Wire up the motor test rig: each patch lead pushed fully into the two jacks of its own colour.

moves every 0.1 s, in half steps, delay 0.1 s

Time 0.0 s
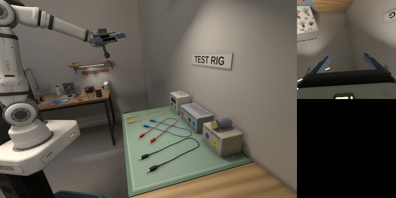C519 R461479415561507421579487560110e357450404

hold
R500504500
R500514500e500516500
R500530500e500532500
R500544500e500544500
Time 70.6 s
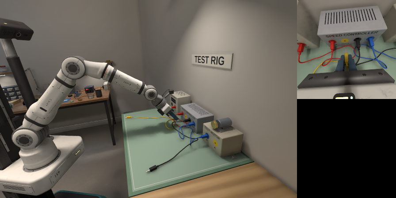C519 R532595438561578515524500403011e415508411

R508498503
R504500500
hold
R500500500
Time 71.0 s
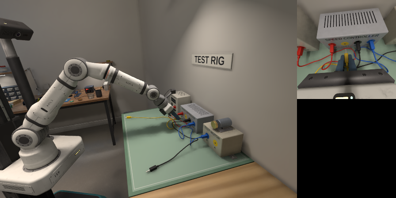C519 R533595438561578515524500403011e416509411

hold
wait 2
R505498502
R508498503
R514500507
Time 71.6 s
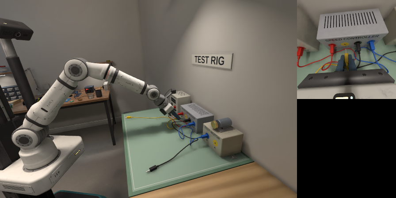C519 R534595439561578515524500403011e417510411

R517500508
R517500508
R516498506
R515498504
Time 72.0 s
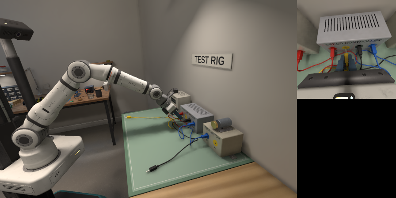C519 R538595440561578515524500403011e419513412

R514500502
R512500503
R512500503
R515500504499500498500
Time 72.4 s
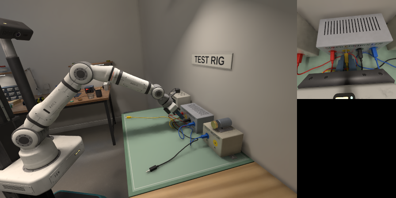C519 R540595441560578515524500403011e421515413

R515500504
R518500505500500496500
R520500506
R522500505502500495500
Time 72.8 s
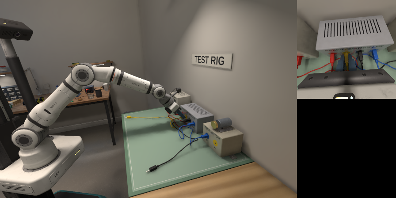C519 R542595441561578515524500403011e422516413

R522500505502500495500
hold
hold
R513500505500500496500
R505500502501500497500
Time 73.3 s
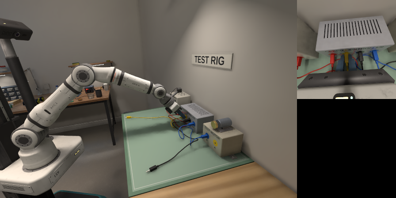C519 R542595441560578515524500403011e422517413

R500500500
R497500499501500497517
R497500499500500500500
hold
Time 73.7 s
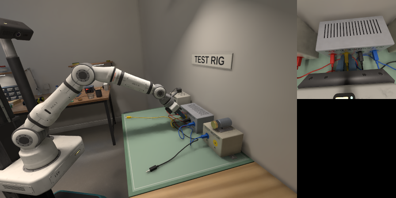C519 R542595441561578515524500403018e422516413

hold
hold
hold
R495490498
R485480496
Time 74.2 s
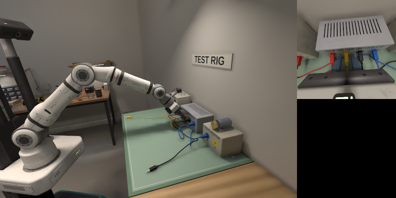C519 R542595441561578515524500403028e421515413

R472464487500502500500
R459454475500508500500
R453452451500526500500
R451458434500548500500
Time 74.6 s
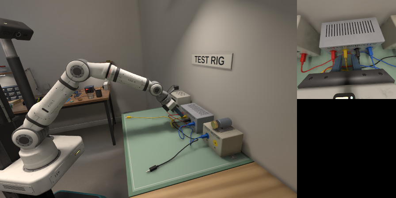C519 R535587437561578512520500402028e413507411

R460474428500562500500
R469486430498568501500
R475496428498574501500
R474496426500578500500
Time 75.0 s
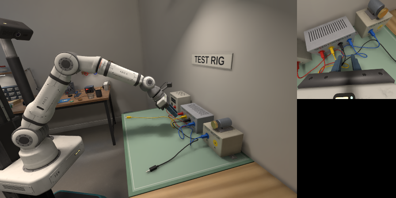C519 R527583423560578485476500403028e408502411

R471498425500580500500
R468500427498582501500
R466502428498582501500
R465502430500582500500
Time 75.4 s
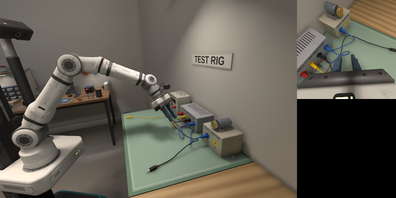C519 R521582407543578455428500431028e412506412

R465504430500580500500
R463504431498580501500
R462504434498580501500
R461506436498580501500
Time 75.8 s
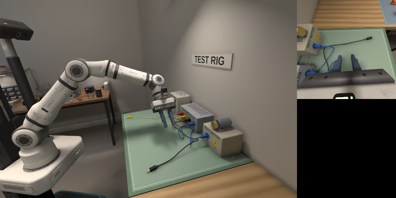C519 R514583393511578439402500482028e421514410

R462508438500578500500
R463510440500578500500
R462510443500578500500
R465512444498580501500
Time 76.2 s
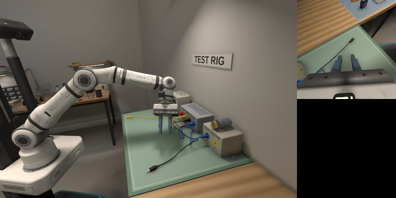C519 R506585380477578443407500538028e430525403

R464516442498578501500
R462522438500574500500
R463524436500560500500
R468524438500540500500
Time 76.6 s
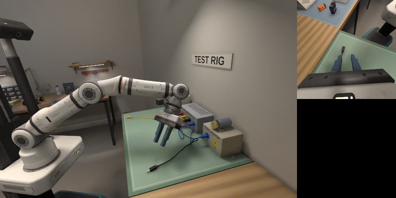C519 R499588368450578463440500580028e436535391

R478520453500520500500
R486514471500508500500
R494506487
R497504495
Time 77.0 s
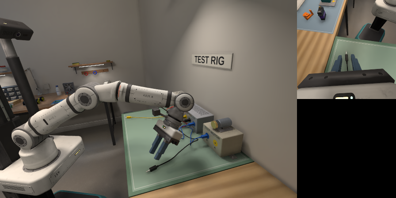C519 R495592359445578470453500588028e436535386

hold
R499500498
hold
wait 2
R498504501
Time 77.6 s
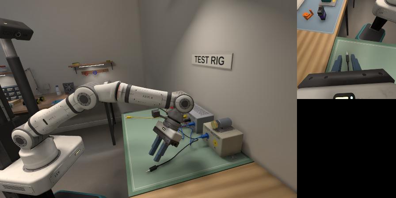C519 R495593359445578470452500588028e435535386

R497514499
R496528500
R496540500
R493544499
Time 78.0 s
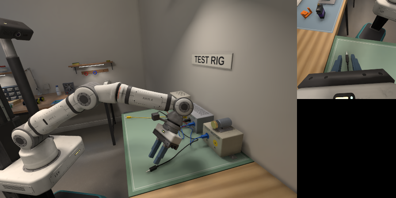C519 R494598359445578470452500588028e436535386

R492544497
R494532496
R497520499
R500508500
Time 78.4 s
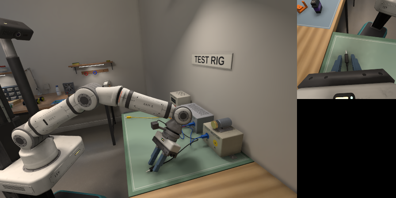C519 R493605358445578470452500588028e436536385

R500504500
hold
R498500501500500500472
hold
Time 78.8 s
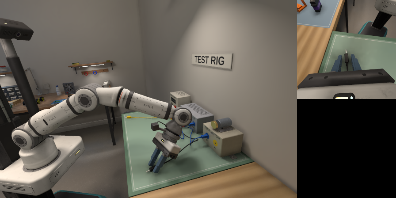C519 R493605358445578470452500588028e436536385

hold
hold
hold
hold
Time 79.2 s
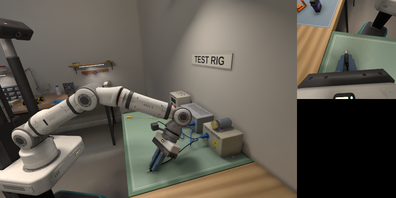C519 R493605358445578470452500588011e436536386

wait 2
R500488500
R500476504
R500458518500498500500
R502446537500492500500
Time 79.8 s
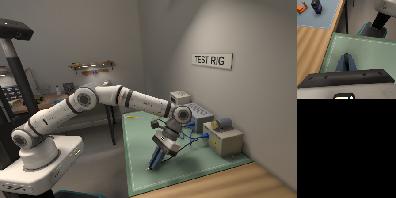C519 R493601360445578470452500588011e435534386

R504440565500476500500
R505444590500460500500
R508456602498442501500
R511468603500430500500
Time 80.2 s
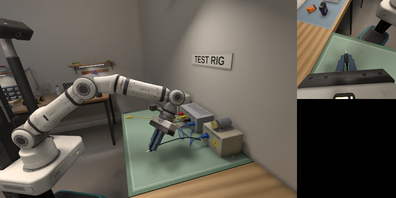C519 R494590376455578456430500572011e430524398

R514480600501422502500
R514484600500422500500
R515490601500422500500
R515492603500422500500
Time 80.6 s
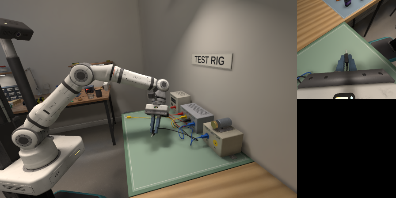C519 R497587397485578439403500524011e419513413

R515494603500420500500
R516496605500420500500
R515498608503422501500
R516500610503422501500
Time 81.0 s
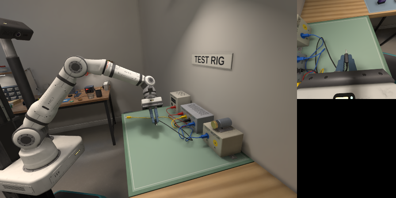C519 R500586419521578440406500467011e409505421

R516500610500422500500
R513500613500420500500
R514502615502420499500
R514502615502422499500
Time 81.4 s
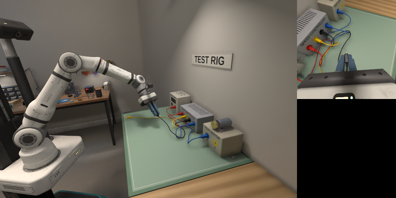C519 R503586442550578461438500421011e400500425

R514504615500422500500
R513508616501422502500
R517514620503422501500
R520520623502426499500
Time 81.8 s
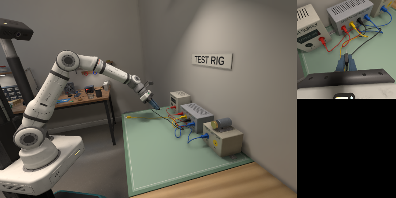C519 R505588467562578493490499400011e398500428

R530528621502440499500
R540534609502458499500
R552530582502476499500
R556520549
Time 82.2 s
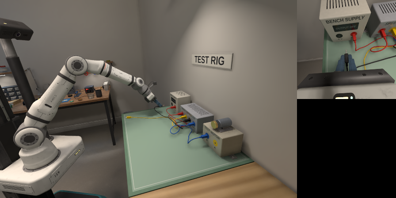C519 R513594489562577514523499403011e406509435

R546508523
R530504508
R514500502
R506498499500500500500
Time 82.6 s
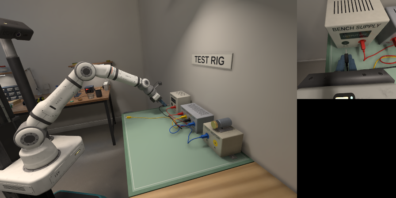C519 R519595492562577515524500403011e411515437

R503500501
hold
hold
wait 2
R504500500
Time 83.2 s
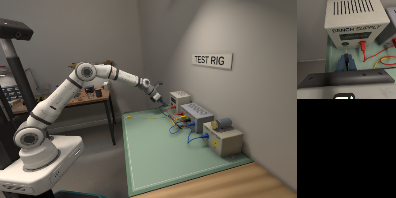C519 R520595493562577515524500403011e411515437

R510500502
R515500504
R516498506
R516498506
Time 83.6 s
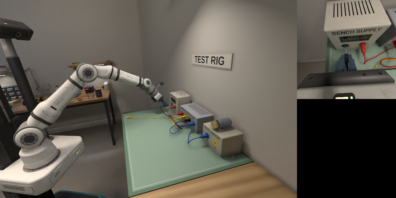C519 R523595493562577515524500403011e413518438

R515500504
R515500504
R513500505
R512500503
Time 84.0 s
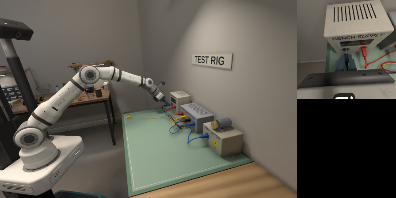C519 R526595494562577515524500403011e415520439

R512498503
R514500502
R517500503501500497500
R517500503
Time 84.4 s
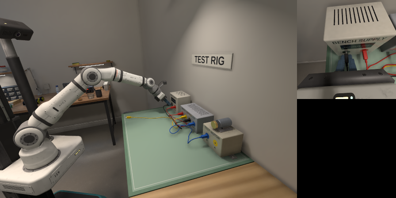C519 R528595495561577515524500403011e416523439

R519500502500500496500
R523500502502500495500
R523500502
hold
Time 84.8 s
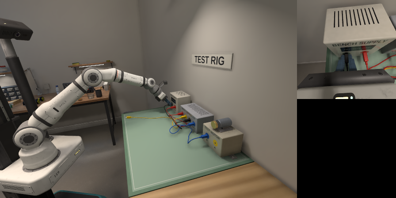C519 R529595495561577515524500403011e418524439

hold
R513500500500500496500
R504500500501500497500
R502500499502500499500
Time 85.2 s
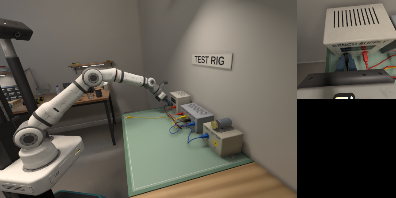C519 R529595495561578515524500403011e417524439

R499500498500500500517
R497500499
hold
hold
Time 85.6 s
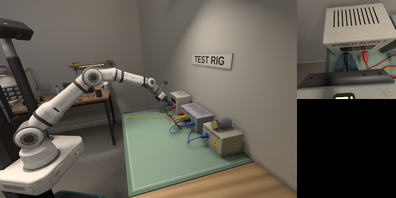C519 R528595495561578515524500403026e417523439

R500498500
hold
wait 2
R490488498
R480476494500498500500
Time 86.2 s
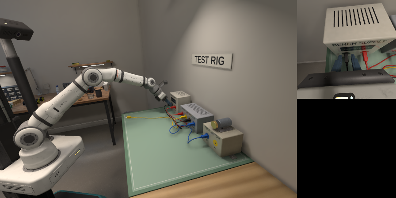C519 R528595495561578515524500403028e416522439

R456456492502488499500
R439448489500476500500
R438452490500462500500
R446470492498450501500
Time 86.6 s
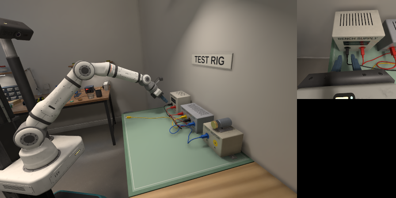C519 R517585493558577525539500408028e408510433

R455486494499444503500
R455492494499442503500
R454494495500438500500
R449498495500432500500
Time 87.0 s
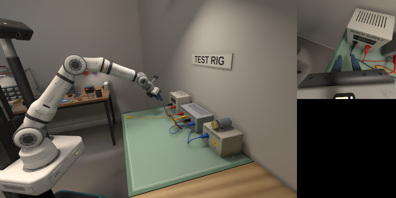C519 R508583492543578545573500431028e405504426

R445498495500428500500
R439500493501422502500
R436500490499420503500
R436502486498418501500
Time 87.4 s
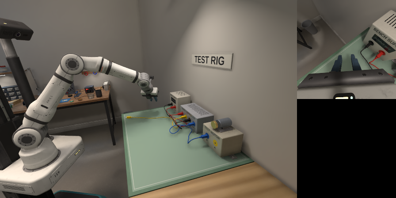C519 R495582490514578561598500478028e407504421

R433504485500418500500
R435504484500420500500
R436506482498420501500
R435506480498418501500
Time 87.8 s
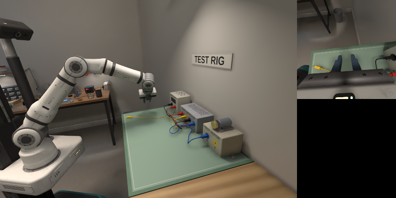C519 R482583487479578559594499535028e412508421

R436510477498418501500
R438512476498420501500
R440514475498420501500
R440516475498420501500
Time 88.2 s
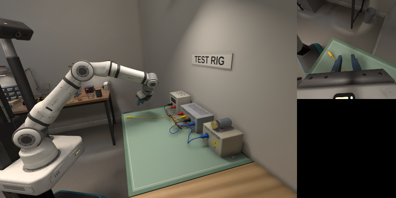C519 R469585482450578537560499580028e416514425

R439520474498424501500
R434526472498432501500
R437528474500448500500
R454522482500472500500
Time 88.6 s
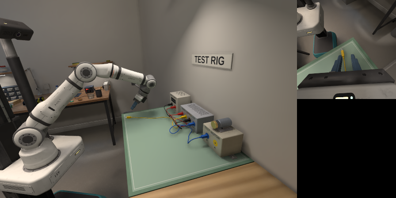C519 R456590476439579510516500599028e414514430

R473514490500490500500
R489508494
R495504498
hold
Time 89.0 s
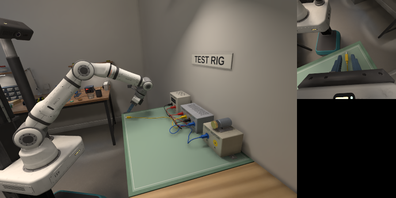C519 R453593474439579507511500599028e412512430

hold
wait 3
R497506499
R496514500
R494526501
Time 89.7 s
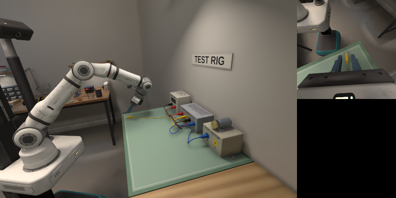C519 R452594474439579507512500599028e412513430

R494538501
R491544500
R491542500
R494532501
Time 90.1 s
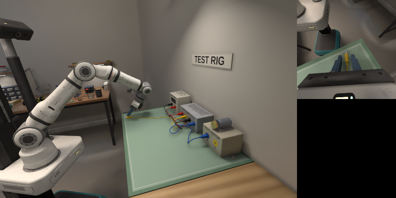C519 R451602475439579507512500599028e414514431

R496520502
R497510499
hold
hold
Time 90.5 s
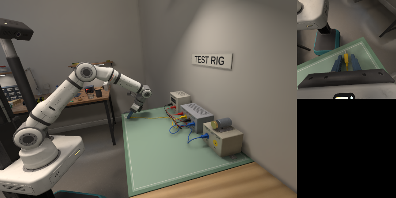C519 R450605475439579507512500599028e414515432

R500498500500500500472
hold
hold
hold
hold
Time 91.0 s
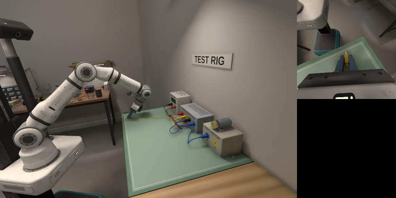C519 R450605475439579507512500599012e414515432

R500500500
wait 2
R502486499
R506470493
R519450474500506500500
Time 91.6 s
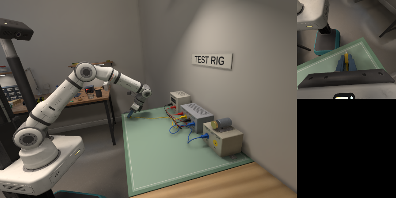C519 R451602474439579507512500599011e414514431

R533438453500516500500
R552438431500534500500
R563448417500550500500
R569464412500566500500
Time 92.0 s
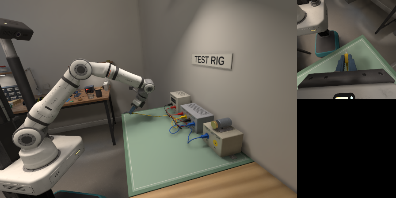C519 R460590461442579521533500594011e414509420

R571476416500576500500
R570484418500578500500
R572490418500578500500
R574494417500580500500
